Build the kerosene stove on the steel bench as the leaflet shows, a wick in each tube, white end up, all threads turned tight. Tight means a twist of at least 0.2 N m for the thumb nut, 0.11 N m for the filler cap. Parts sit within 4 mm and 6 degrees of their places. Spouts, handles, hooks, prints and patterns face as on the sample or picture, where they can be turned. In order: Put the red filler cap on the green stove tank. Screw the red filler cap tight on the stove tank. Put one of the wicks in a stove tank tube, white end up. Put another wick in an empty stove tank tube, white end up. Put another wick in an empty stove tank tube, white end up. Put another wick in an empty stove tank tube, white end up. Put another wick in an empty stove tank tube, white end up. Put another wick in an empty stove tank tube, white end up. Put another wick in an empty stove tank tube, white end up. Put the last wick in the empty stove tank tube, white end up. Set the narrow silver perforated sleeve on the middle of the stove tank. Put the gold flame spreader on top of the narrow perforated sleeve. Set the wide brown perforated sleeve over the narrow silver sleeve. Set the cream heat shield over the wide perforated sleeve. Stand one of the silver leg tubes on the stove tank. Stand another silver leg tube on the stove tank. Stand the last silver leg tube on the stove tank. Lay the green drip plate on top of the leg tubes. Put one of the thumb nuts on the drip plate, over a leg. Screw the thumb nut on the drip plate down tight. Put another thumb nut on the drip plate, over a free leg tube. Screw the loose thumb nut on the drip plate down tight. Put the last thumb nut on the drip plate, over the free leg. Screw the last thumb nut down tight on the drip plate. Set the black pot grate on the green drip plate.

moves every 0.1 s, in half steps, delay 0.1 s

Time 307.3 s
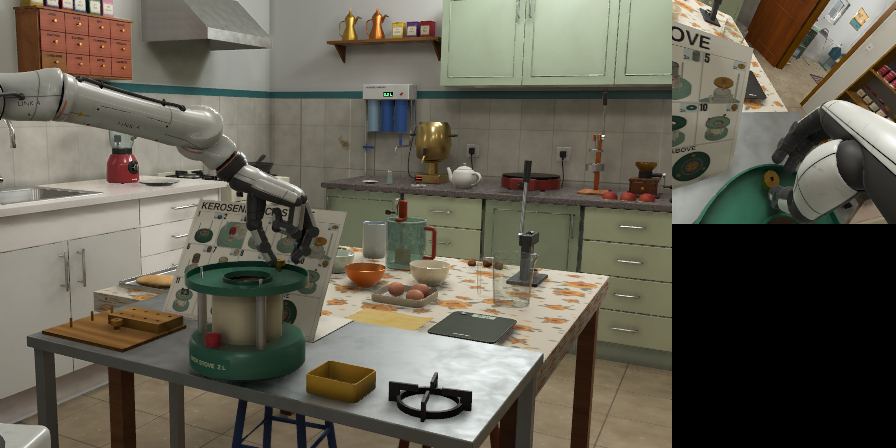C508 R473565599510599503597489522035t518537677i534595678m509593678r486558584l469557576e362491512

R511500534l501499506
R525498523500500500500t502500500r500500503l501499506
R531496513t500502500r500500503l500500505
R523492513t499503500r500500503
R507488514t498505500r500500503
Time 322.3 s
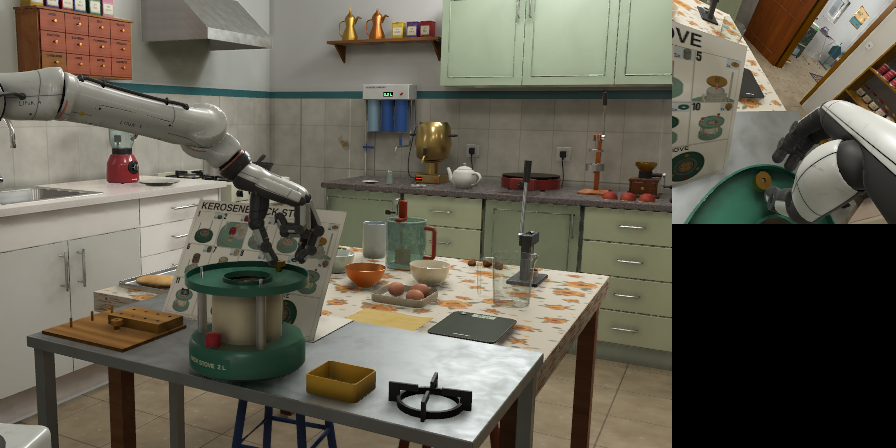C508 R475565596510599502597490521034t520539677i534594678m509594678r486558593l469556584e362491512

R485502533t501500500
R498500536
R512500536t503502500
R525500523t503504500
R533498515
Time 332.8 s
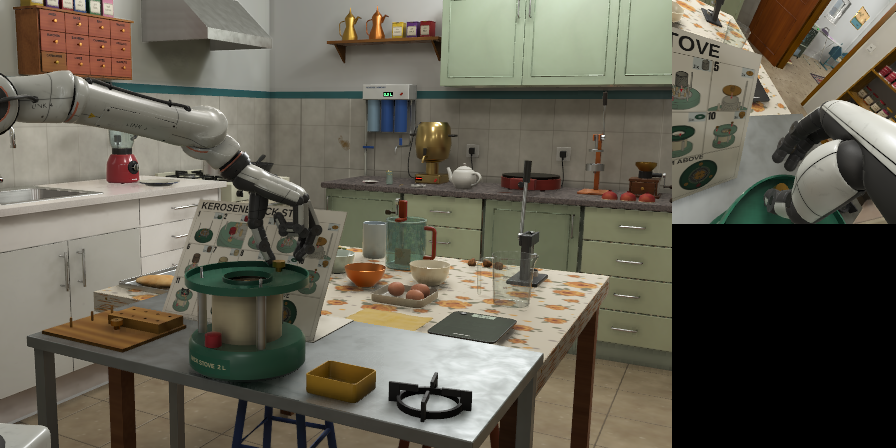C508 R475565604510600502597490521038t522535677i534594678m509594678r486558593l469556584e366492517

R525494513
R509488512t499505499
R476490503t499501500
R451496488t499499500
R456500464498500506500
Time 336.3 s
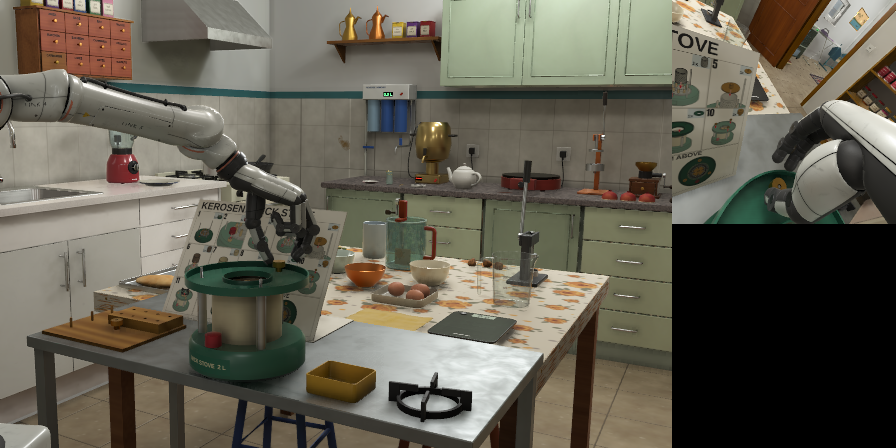C508 R473565602511599502597489521036t521537677i534594678m509594678r486558593l469556584e363492514

R531498515t500504499
R525494511
R509490512t499505499
R476490505t499503499
R448494490t499500500
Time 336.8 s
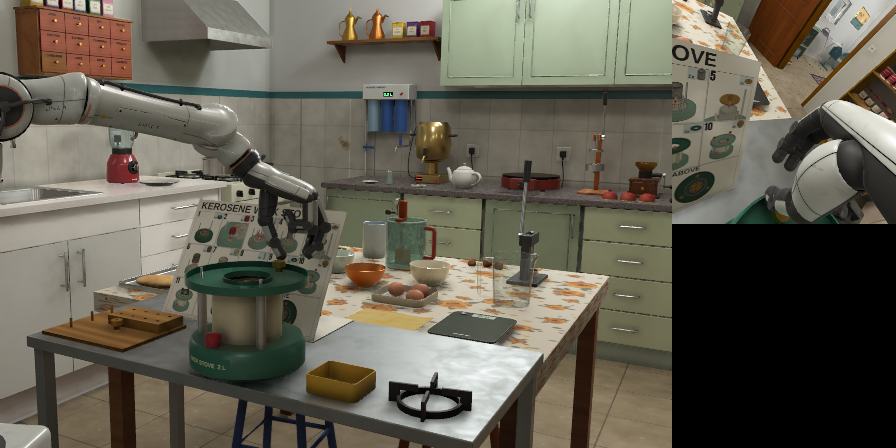C508 R477564607510599502597490521033t522540676i534594678m509594678r486558593l469556584e367493518

R450496462t500499500
R473498441
R511498441
R536500456t500499500
R525506485
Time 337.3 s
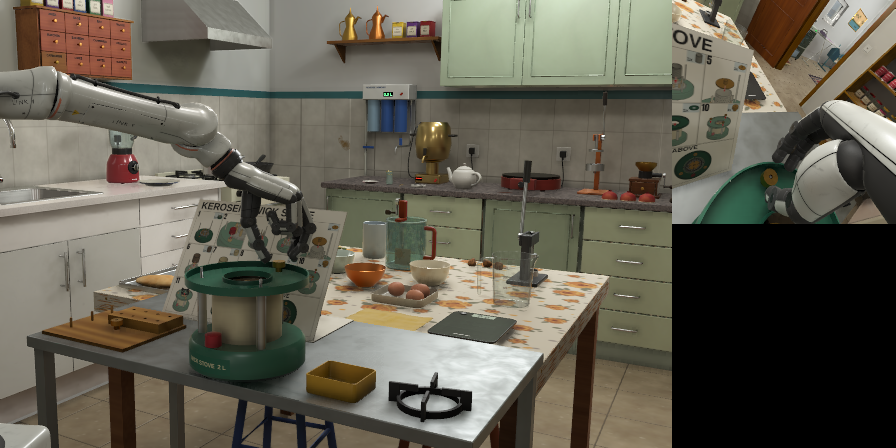C508 R474563595511599503597489522034t521539676i534594678m509594678r486558593l469556584e361491510

R503510512
R485506531
R485500533
R498500534
R513500531
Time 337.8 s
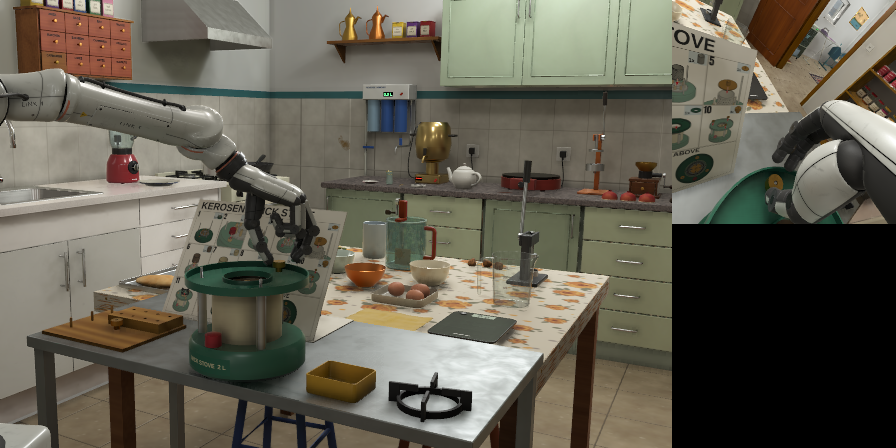C508 R473565600510599502597489521035t521537676i534594678m509594678r486558593l469556584e362491512

R527500523t501502500
R531498513
R525494511t500505500
R509490514t499505500
R474490505
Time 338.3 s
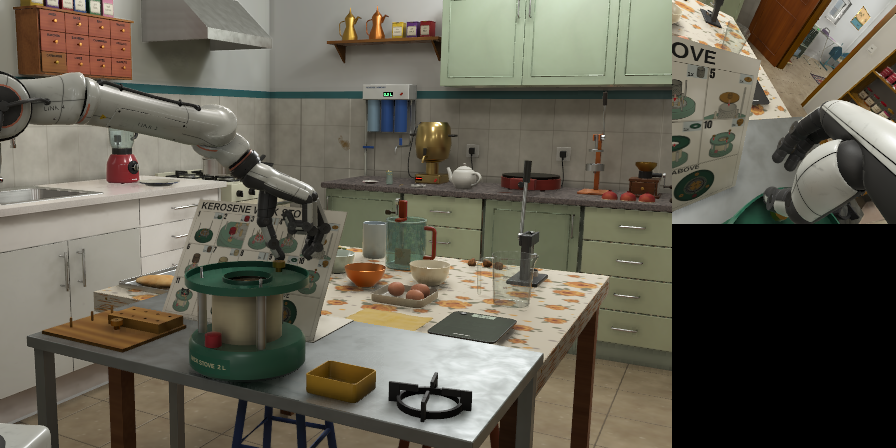C508 R479564606510599502597490521033t522540677i534594678m509594678r486558593l469556584e369493519

R447494488t499500500
R450496462t499498500
R473500441
R511500441
R536500456
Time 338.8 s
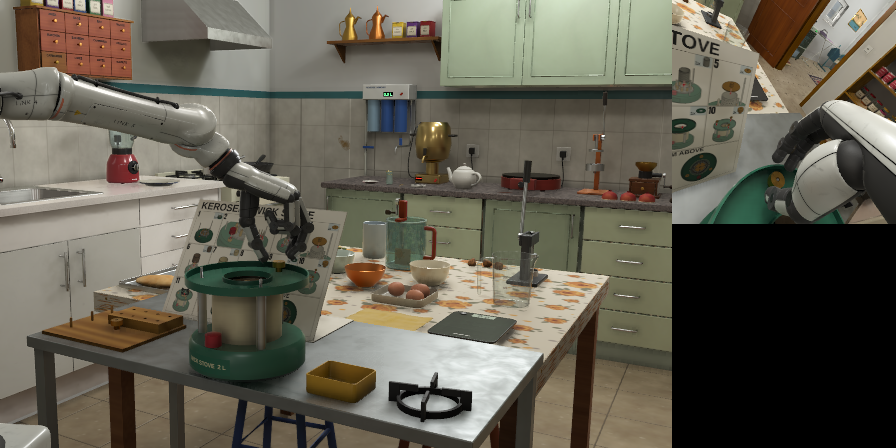C508 R471564597511599503597489521034t521538677i534594678m509594678r486558593l469556584e360491510

R527504487
R503508512
R485506529
R485502533
R498500534t502501500
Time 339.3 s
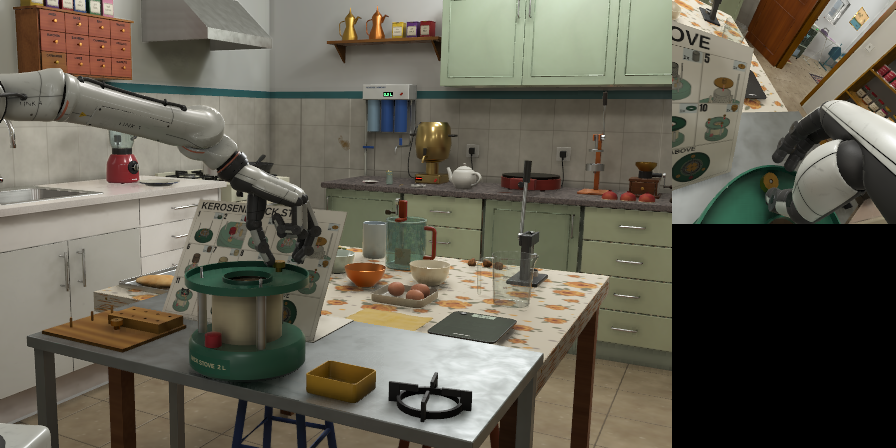C508 R473565598510599502597489521035t520538677i534594678m509594678r486558593l469556584e362491512

R511498532
R527500523t502503499
R533498515t501504499
R525494513t500506499
R509490512
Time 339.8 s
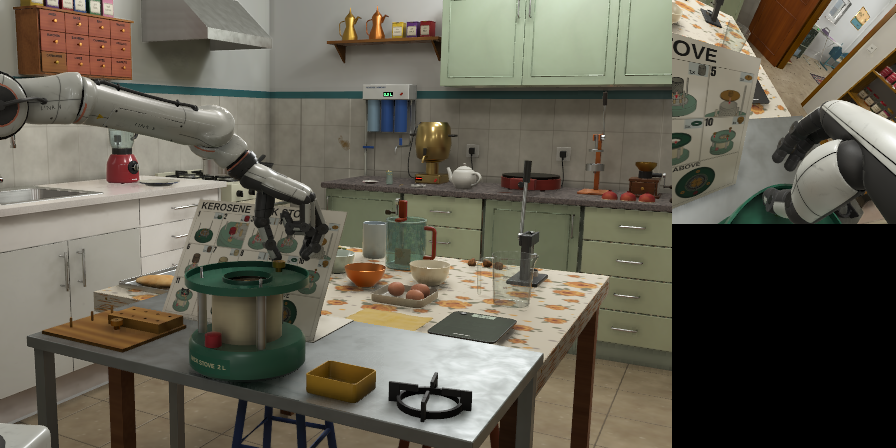C508 R478565606510599502597490521034t523538677i534594678m509594678r486558593l469556584e368493518

R476492503
R451496488500500500500t499499500
R456498464498500506500
R476502449497500512500
R492502460
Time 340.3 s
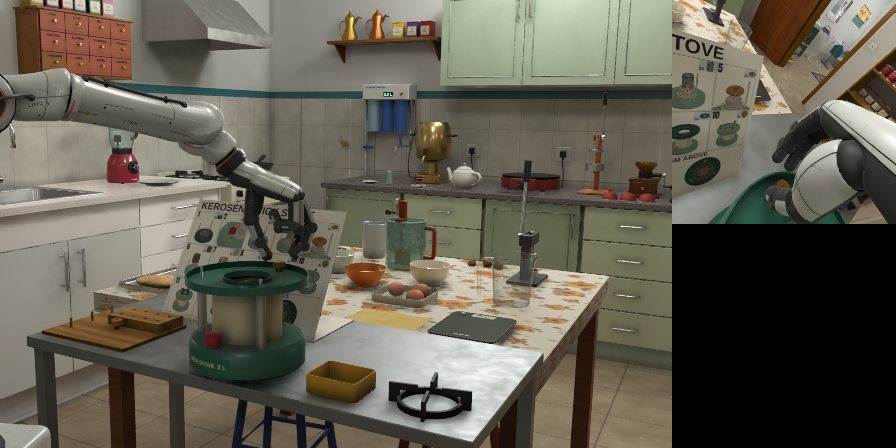C508 R471564602508600501597492521033t521539676i534594678m509594678r486558593l469556584e364492515

R497500484
hold
hold
R517496483502500494500
R531496471503500488500
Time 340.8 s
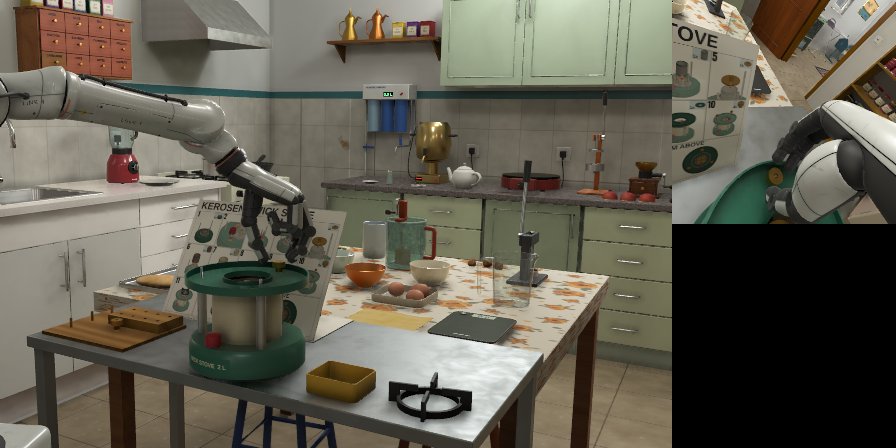C508 R471564598505600500597495522034t521539676i534594678m509594678r486558593l469556584e363491513

R519500485
R498506510
R487508527
R487502533
R500500534
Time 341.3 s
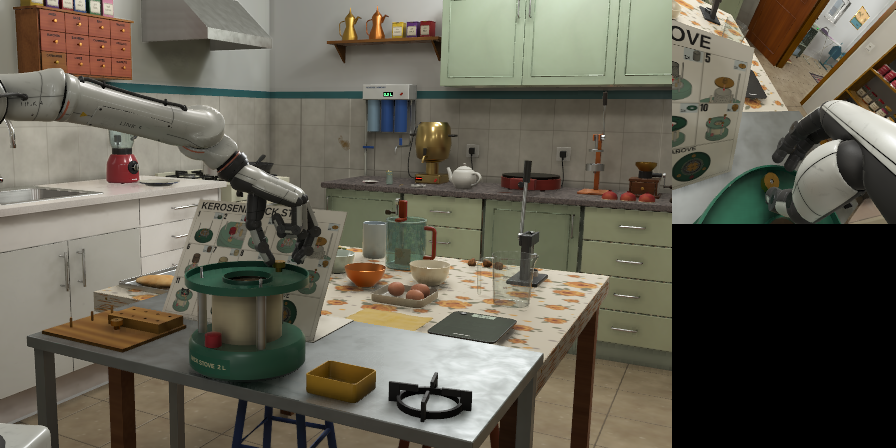C508 R473565599510599502597490521035t520538677i534594678m509594678r486558593l469556584e362491512

R513498531t502501500
R525500523t502502500
R531498515
R525494513t501505500
R509490514t499505499
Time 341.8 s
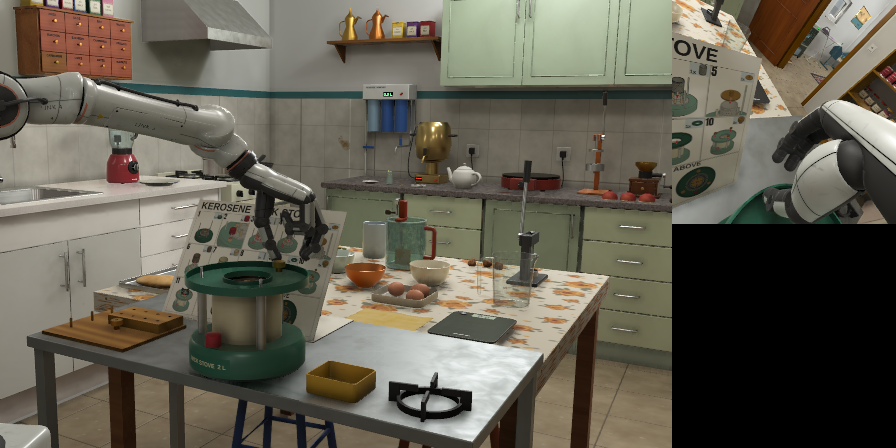C508 R478565606510600501597490521034t523538677i534594678m509594678r486558593l469556584e368493519

R474490505t499501500
R447494488t499499500
R450498462
R475498441
R511500441
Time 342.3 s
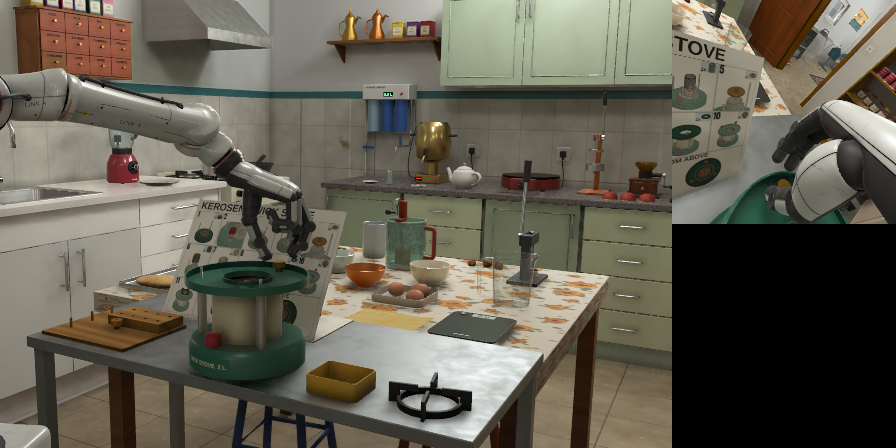C508 R470564602511599502597489521034t522539677i534594678m509594678r486558593l469556584e363492514

R536500456
R527506485
R503506512
R485506529
R485502533
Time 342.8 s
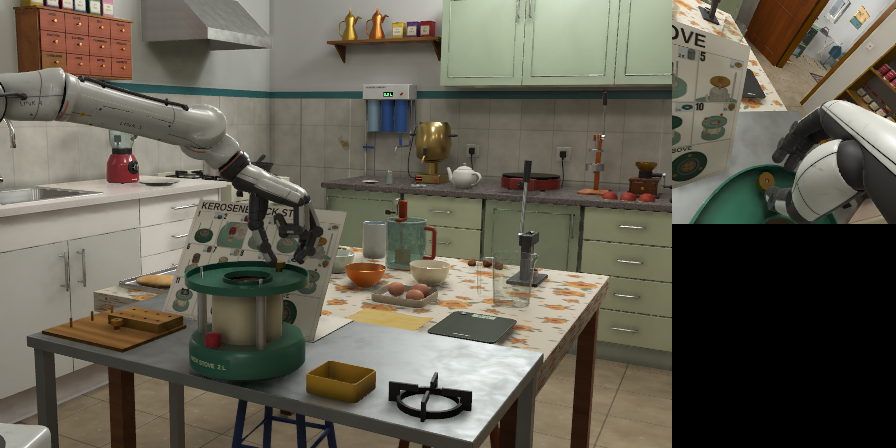C508 R474565598510599502597490521035t520538677i534594678m509594678r486558593l469556584e362491512

R498500534
R511498534
R525500523
R533498515t501503499
R525494513t500505499
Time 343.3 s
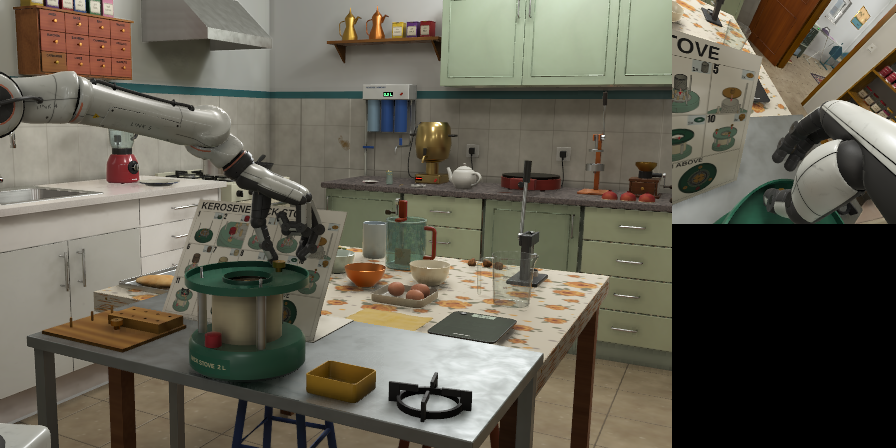C508 R476565605510600501597490521037t522536677i534594678m509594678r486558593l469556584e366492517

R509490514
R474490505t499502500
R447496488t499499500
R450498462
R473498441
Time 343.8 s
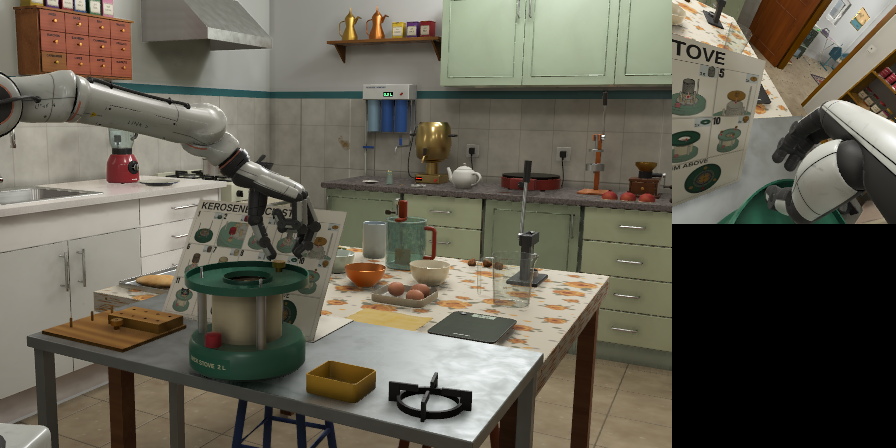C508 R471564604511599502597489521034t521539677i534594678m509594678r486558593l469556584e363492514

R511498441
R536500458
R527504487
R501508512
R485506527
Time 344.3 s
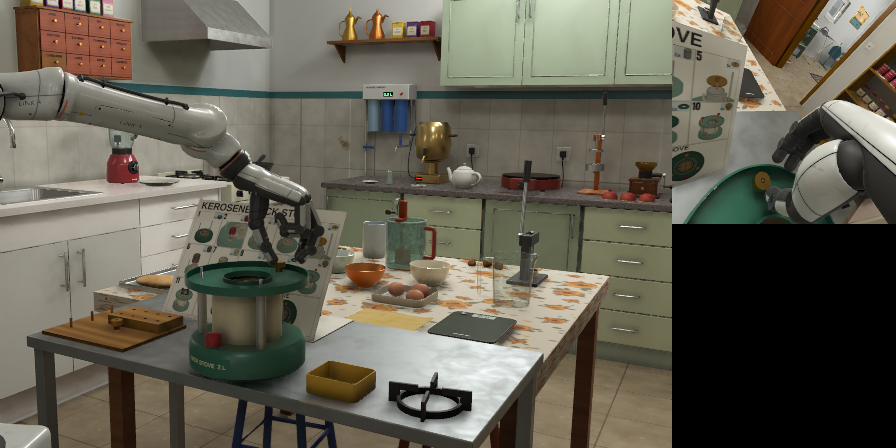C508 R475564595510599502597490522034t521539676i534594678m509594678r486558593l469556584e362491511

R485502533
R500500534
R511500534t502501500
R525500523t502502500
R533498513
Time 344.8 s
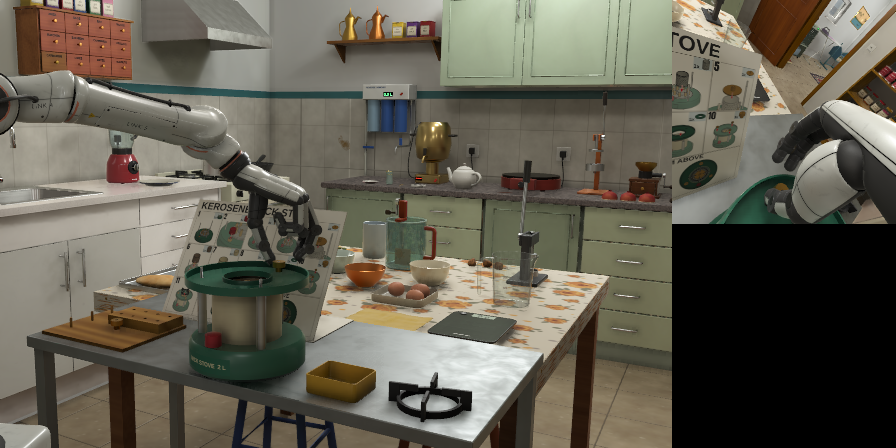C508 R475565605510600501597490521037t522536677i534594678m509594678r486558593l469556584e366492517

R525494511t500504500
R507490514
R474490503
R451494488t499499500
R456498464500500504500
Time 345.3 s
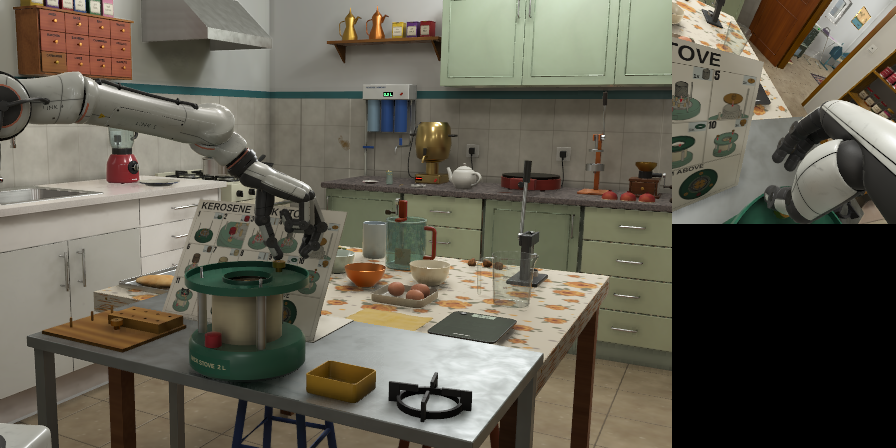C508 R474564606510599502597490521033t522540677i534594678m509594678r486558593l469556584e366492516

R476502449497500512500
R492504460
hold
hold
R500498498
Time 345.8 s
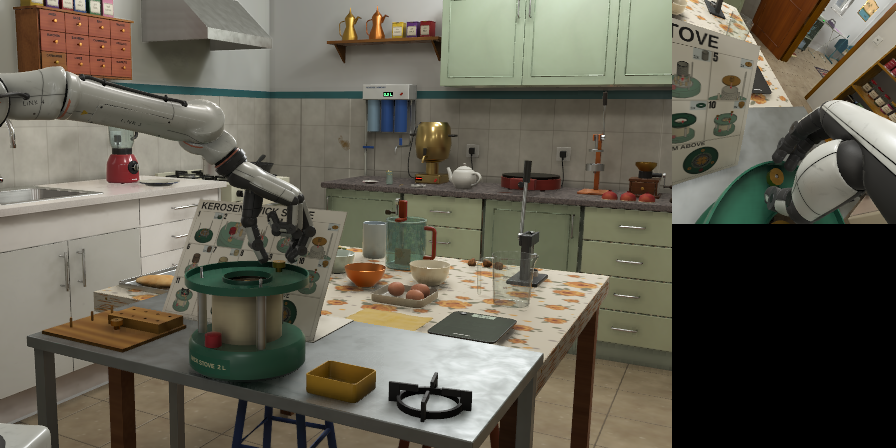C508 R470564599505600500598495522034t522539677i534594678m509594678r486558593l469556584e363491513

R500498498500502502500t500504500i500496500m500497500
R500502498500510500500t500506500i500494500m500495500
R500506500500518500500t500502500i500498500m500499500
R498510500500514500500t500505499i500497499m500497499l501500499
R500510500t500501500i500499500m500498500l501500500
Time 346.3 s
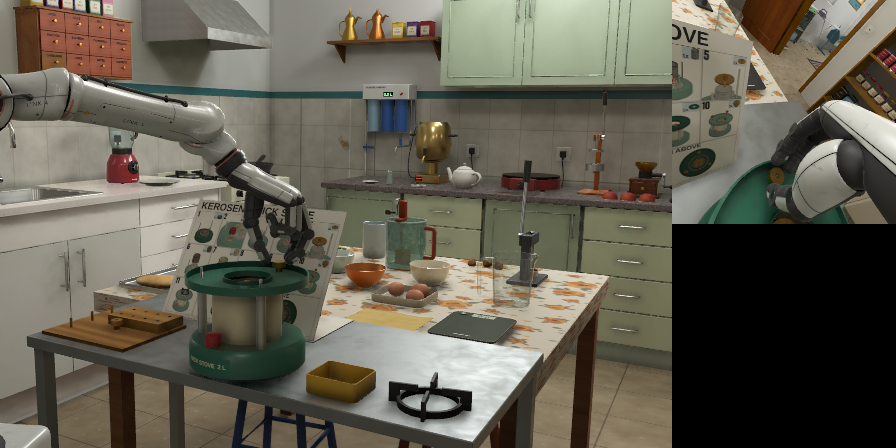C508 R471566599504600500599496512026t522543677i534590678m508591678r486558593l470556584e364492514

R498506498t500504499i500497499m500498499
R498502498t500507498i499496499m500497499r500500496l500500497
Rt499499500i500501500m501500500r500500501l500500501
Ri500501501l500500501
Rm500501501r500500502
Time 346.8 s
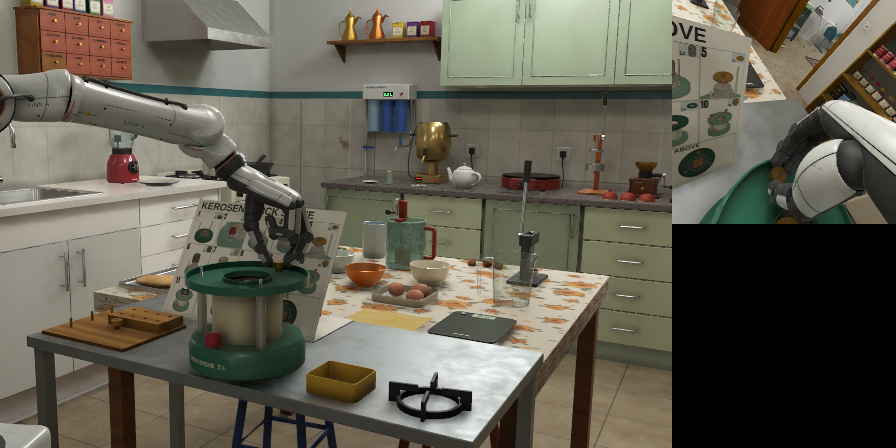C508 R471567599505600500599495512021t521545676i534588678m509588677r486557594l470556584e364492514

Rt500501500i500501500m500498500
R500502500t500504500m500496500
Rt500505500m500495500
Rt500504500m500501500
R498502500500502500500t501509497i499496499m499496498r500500499l500500499
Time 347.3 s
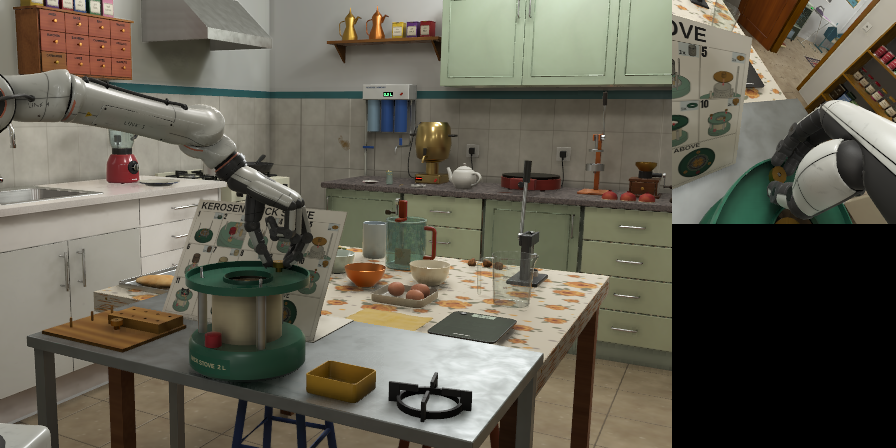C508 R471567599505600500599495512019t521547677i533588678m509586678r486557594l470556585e364492514

R498502500500514500500t502519493i499491497m499491495r500500496l501500496
R500500500500528500500t503528490i498486496m499486494r500500496
R500500500500536500500r500500496l501501496
R500500500500536500500r500500496l501501496
R500500500500536500500t503526490r500500496
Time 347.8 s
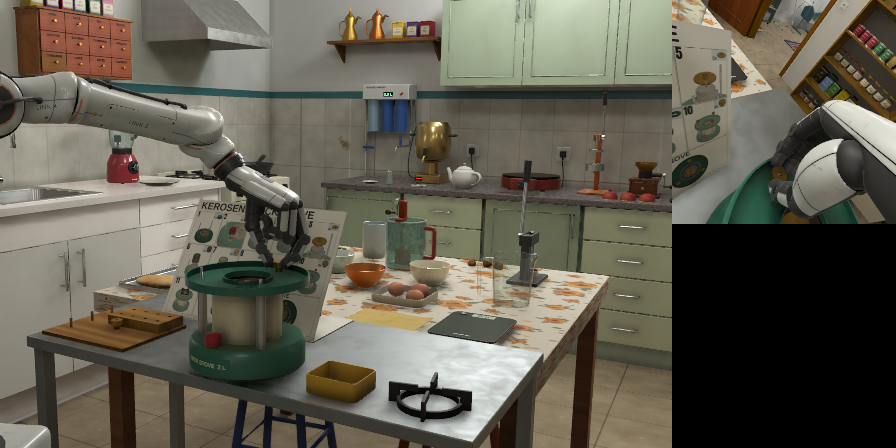C508 R470567599505600500599495488014t521550676i534587678m508584677r486557588l470557579e366493519

R500500500500536500500r500501496l500501497
R500500500498534500500r500501496l500501497
R502500500498534502500
R502500500500536502500r499501496l500501497
R500500498500536500500
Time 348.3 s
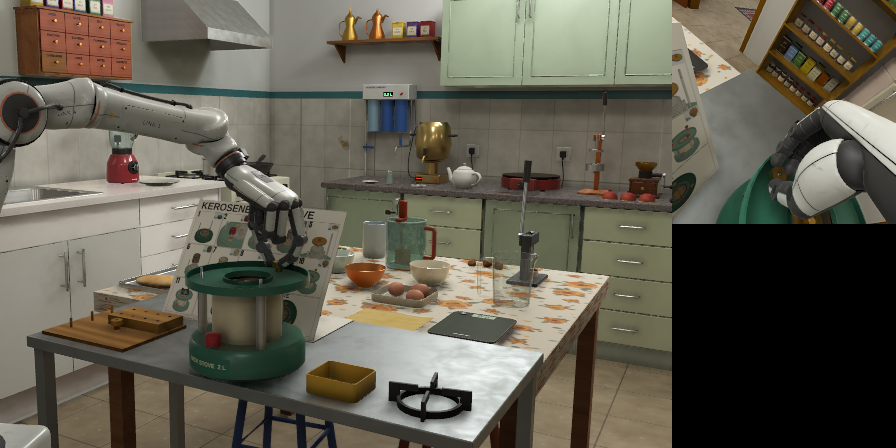C508 R470567599504600498591496460014t521550676i534587677m508584677r486558583l470558575e371495526

R500500498498536500500
R502500498498536502500r500502499l500501499
R502498498500536502500
R502498498500536500500
R502498498498534500500t502526490r499502499
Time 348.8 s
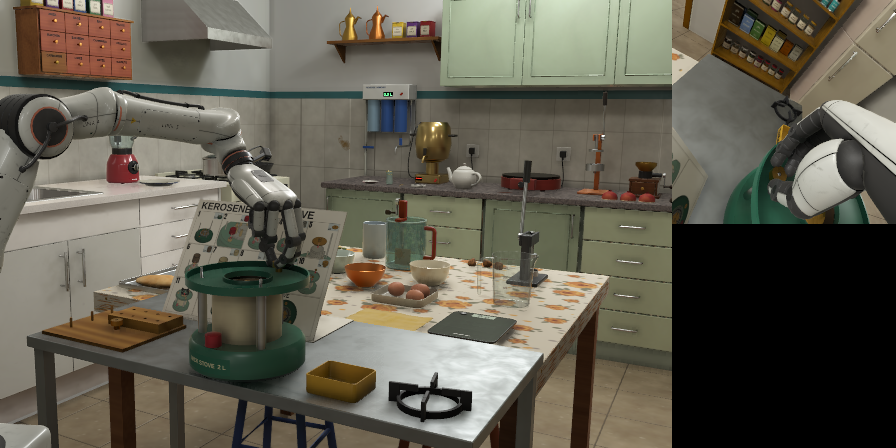C508 R470567599504600497570495429014t522549676i534586678m508584677r486560580l469560572e378502538

R502498498498534502500
R502498496500536502500
R502498496500536500500
R502498496500536500500
R502498496500536502500
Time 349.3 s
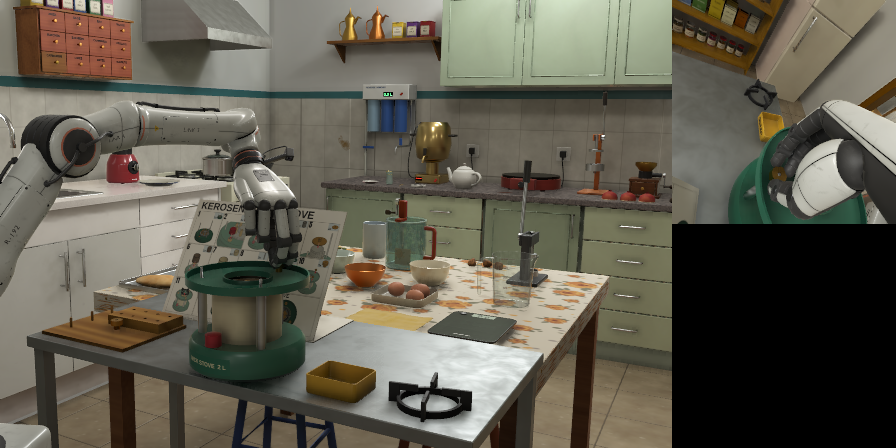C508 R471567599503600496544495410014t522549676i533586678m508584677r485561579l469560572e386511547

R502498496500536502500t501526490m500490496
R502498496498532502500
R500498496500520500500
R500498496500508500500
hold
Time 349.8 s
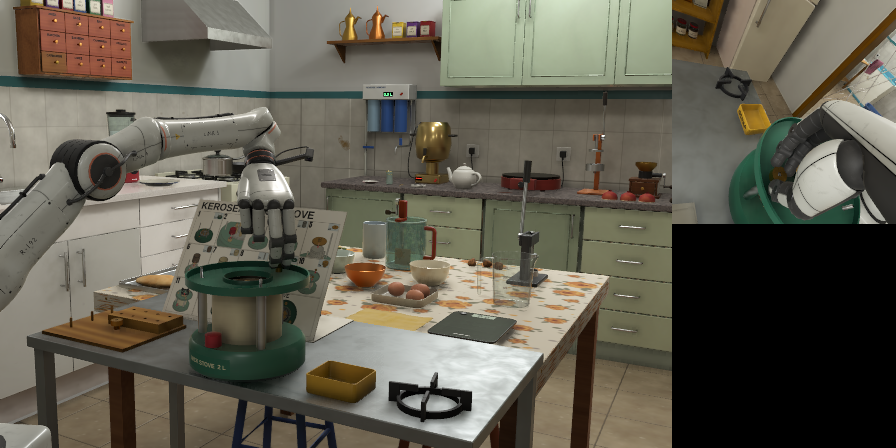C508 R471567600502600496522495403015t521549676i533586677m509584677r485561579l469560572e393519553

hold
Rt502520494i498490497m500492497
R500494494t501507498i499497499m500497499
R500488496t500499500i500501500m500501500
R500482496500498500500
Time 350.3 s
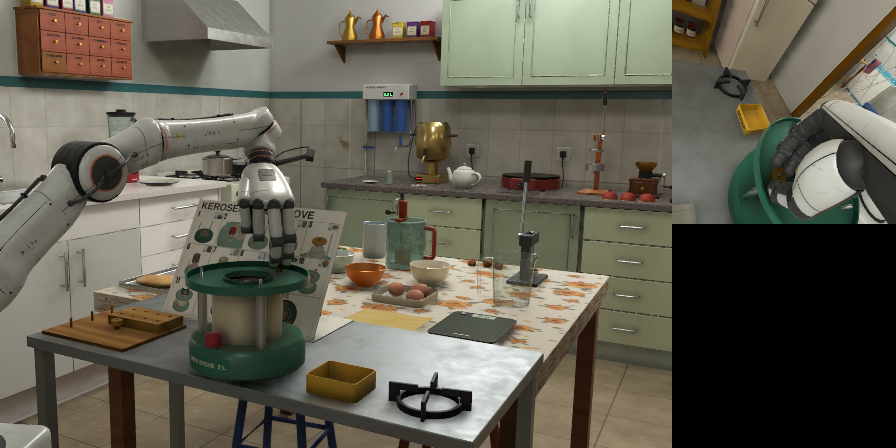C508 R471567599501600495522495403017t521547676i533586678m509584677r485561579l469560572e393520554

R498484494500484500500t500499500i500502500m500502500
R498492496500470502500t500498500i500503500m500503500
R498498500500464502500i500502500m500503500
R498498500500462500500t500497500m500503500r500499502l500499502
R496498500500460500500r500500505l501497507
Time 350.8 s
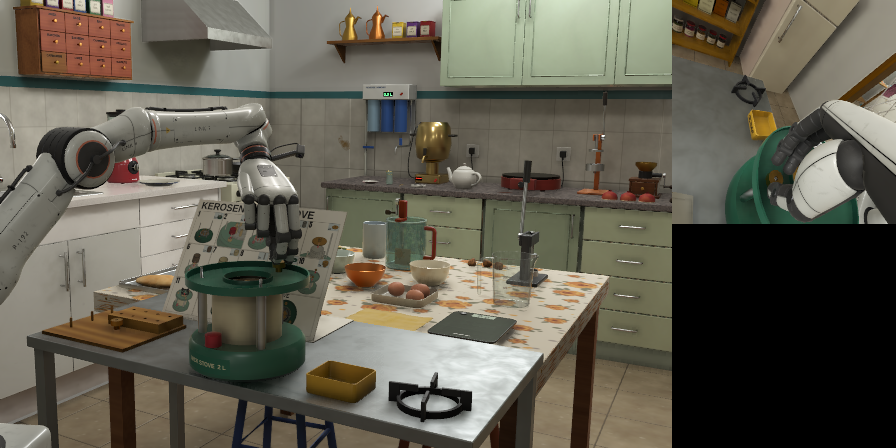C508 R471565599501600495546495411023t520545676i533589677m509589677r485561580l469559573e387512548

R496496498502448502500t501498500i500501500m500502500r500498505l501498505
R498498500502436502500r501495506l502497505
R498496498502428502500m500501501r500496506l501498504
R496498500500420502500r500498505l501498504
R496496498502426500500
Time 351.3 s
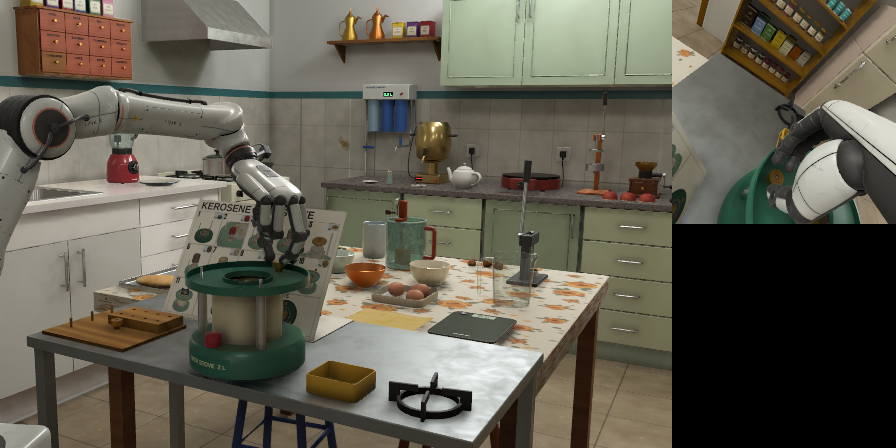C508 R471565599500600494588497453026t521543676i533590678m509591678r486556590l470555581e375499532

R496496498504458498500r500500503l501500502
hold
R498500500502498500500r500501502l500501502
Rr500501502
hold
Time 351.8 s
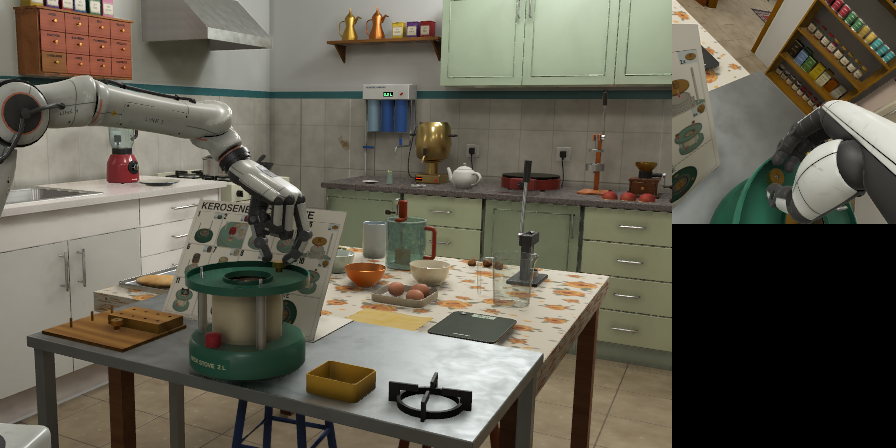C508 R471565599501600496596498471026t521543676i533590678m509591678r486557594l470555585e371496526

hold
R498502496504500496500i500501501m500498500
R496508494506500492500i500501500
R496510494t501505499i500498499m500496498r500500498l501500498
R498510496t500499501i500499500m500499500r499500500l501500500
R500506498t500504499i500497500m500497499r500500499l500500499
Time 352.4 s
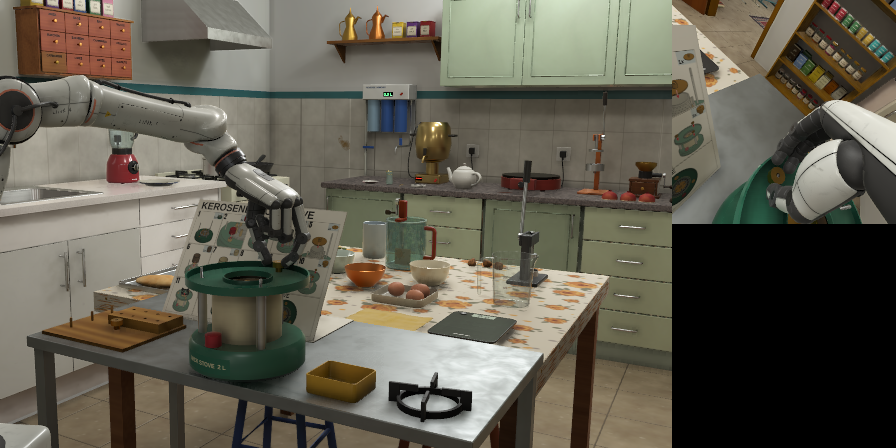C508 R471567599504600498596495471022t522545676i533590677m509588677r486557593l470555584e369495524

Rt501509498i499495499m500495499r500500496l500501497
Rt501512497i499494499m500494498l501501496
Rt500506498i500497499m500498499r500500496l502501496
Rt500503500i500498500r500500496l501501497
Rt501511497i499495498m500496498r500501496l500501497
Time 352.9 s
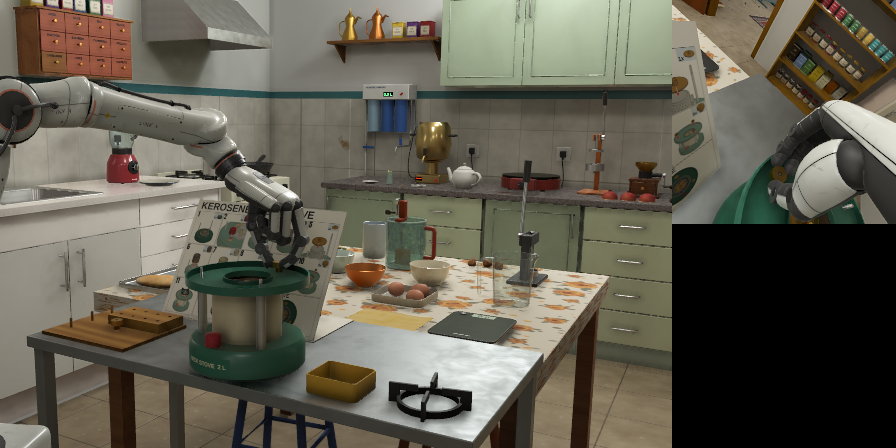C508 R471567599504600498596495471017t522547675i533587677m509584677r486557588l470557580e369495524

R498500500t502521494i498490497m499491497r500501496l500501497
Rt502523492i498489496m499490496r500501496l500501497
R500500498500502500500t503524491i499488496m499489496r500501496l500501497
R500500498502514500500t503525491i498487496l500501497
R500500498502528500500i498487496r499502498
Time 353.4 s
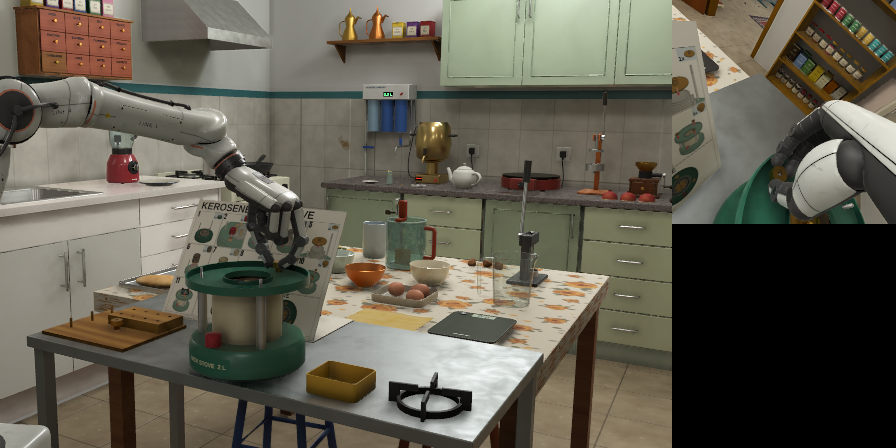C508 R470568599504600498595495469014t521549675i534586677m508582676r486558582l469558574e370495525

R500500500500534500500r499502498l500501498
R500500500498536500500
R500500500498536500500
R502500498500534502500
R502500498500536502500
